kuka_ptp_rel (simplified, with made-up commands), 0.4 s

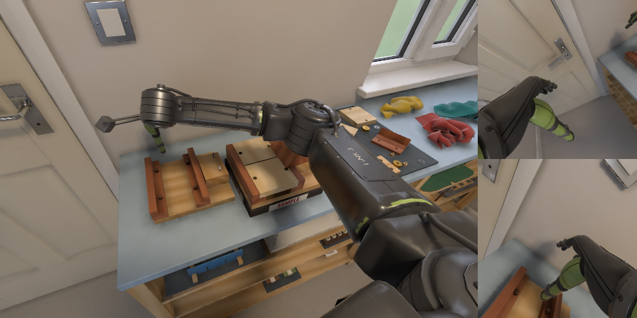R joints 84 22 -80 86 34 -73 68, 648 -50 141, 29 -1 -96, 96 0 29, 96, tips 15 -12 123, 24 106 124, 6 106 125, -10 40 66, -21 39 59. L joints 110 64 -73 102 84 -93 36, 479 329 318, 0 0 -100, -100 0 0, 96, tips 15 12 123, 21 -106 124, 4 -106 125, -13 -107 122, -28 -104 102. Torso joints 338. Base. Camera 96 -33 512, 65 -33 -69, -45 -89 0

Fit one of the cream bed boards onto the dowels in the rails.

R: PTP_REL {A1 0.06, A2 -0.51, A3 -0.10, A4 -0.51, A5 -0.03, A6 -0.05, A7 -0.05}
L: PTP_REL {A1 -0.21, A2 0.29, A3 -0.03, A4 -0.31, A5 0.05, A6 0.31, A7 -0.49}
SET_base({forward -12.7, left -112.6, turn_left 7.24})
